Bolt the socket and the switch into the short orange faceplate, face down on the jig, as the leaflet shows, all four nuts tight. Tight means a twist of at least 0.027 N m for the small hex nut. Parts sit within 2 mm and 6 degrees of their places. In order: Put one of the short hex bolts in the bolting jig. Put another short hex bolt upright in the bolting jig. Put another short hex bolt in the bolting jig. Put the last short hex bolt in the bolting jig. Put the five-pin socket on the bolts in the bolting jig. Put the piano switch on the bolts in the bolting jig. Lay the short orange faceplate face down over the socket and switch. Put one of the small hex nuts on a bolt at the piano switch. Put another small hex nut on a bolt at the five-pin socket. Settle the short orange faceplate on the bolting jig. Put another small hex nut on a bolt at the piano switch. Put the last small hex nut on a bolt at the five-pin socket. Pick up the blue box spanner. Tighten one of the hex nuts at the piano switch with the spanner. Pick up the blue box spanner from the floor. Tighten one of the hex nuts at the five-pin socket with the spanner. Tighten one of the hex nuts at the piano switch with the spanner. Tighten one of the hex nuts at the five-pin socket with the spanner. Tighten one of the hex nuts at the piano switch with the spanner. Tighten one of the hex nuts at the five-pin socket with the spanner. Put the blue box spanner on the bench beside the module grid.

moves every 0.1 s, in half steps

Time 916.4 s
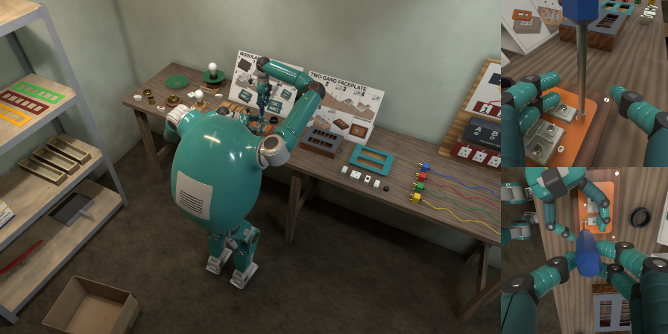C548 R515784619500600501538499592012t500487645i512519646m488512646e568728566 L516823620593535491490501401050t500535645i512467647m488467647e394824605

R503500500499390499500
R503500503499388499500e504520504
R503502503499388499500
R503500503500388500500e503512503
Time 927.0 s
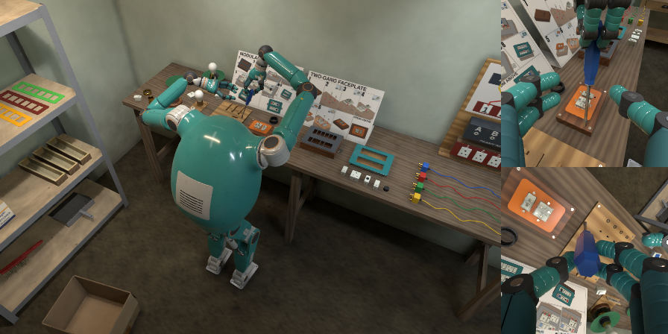C548 R500774632469595499406470486012t500486645i512519646m488511645e561734573 L477778636593536490490499401050t500535645i512467647m488467646e366797611

R482506516479568513500 L514504500
R485506513478562512500
R489504509483544509500 L501502499
R494502506490526504500
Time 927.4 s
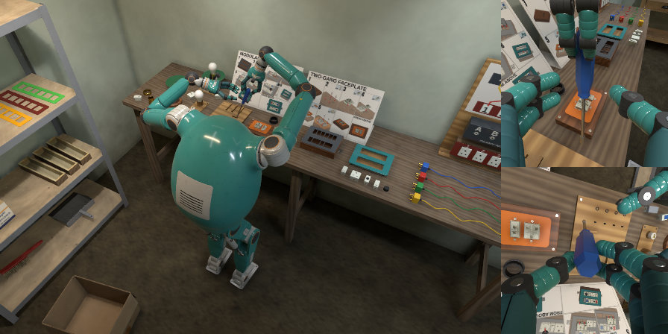C548 R497775634463593500411464527012t500486645i512519646m488511646e560735574 L478779636593535490490499401050t500535645i512467647m488467646e367797612

R497502503494512503500
R499500501499504501500
hold
hold
L506502500t500498500i500502499m500501500
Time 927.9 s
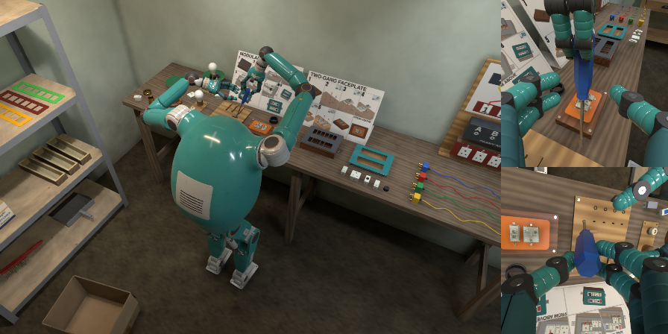C548 R496776634462592500412464531012t500486645i512519646m488511646e560735574 L478779636593535490490499401050t500535645i512467647m488467646e367797612

L513504501t500489498i500509498m500508499
L524510498t500497500i500503500m500502500
L534514496t500488497i500510498m500510498
L540514496t500503501i500498501m500499501
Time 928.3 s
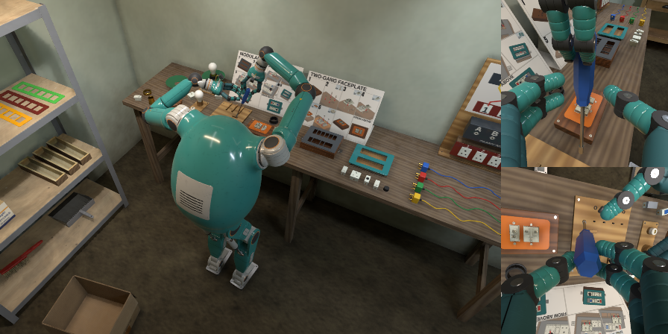C548 R496776634462592500412464530012t500486645i512519646m488511646e560735574 L482781635593535490490499401040t500529645i512472646m488471646e370797614

L538514498
L528512496
L517506497
L507502498m500499500
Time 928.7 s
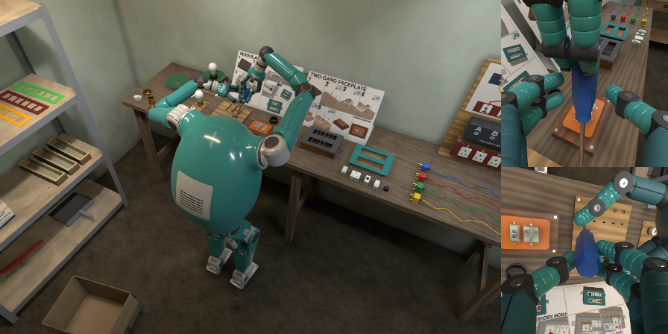C548 R496776634462592500412464530012t500486645i512519646m488511646e560735574 L490783635593535490490499400043t500531645i512471647m488471647e374798617

hold
hold
Lt500496500i500504500m500505500
Lt500495500i500505500
Lt500495500i500505500m500505500
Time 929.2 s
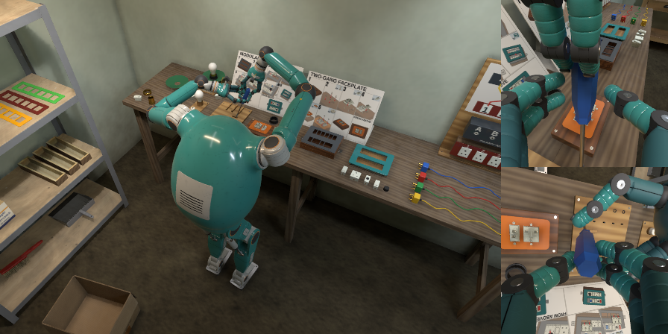C548 R496776634462592500412464530012t500486645i512519646m488511646e560735574 L490783635593535490490499400040t500529645i512472647m488472647e374798617

Lt500495500i500505500m500505500
Lt500495500i500505500m500505500
Lt500495500i500505500m500505500
Lt500495500i500505500m500505500
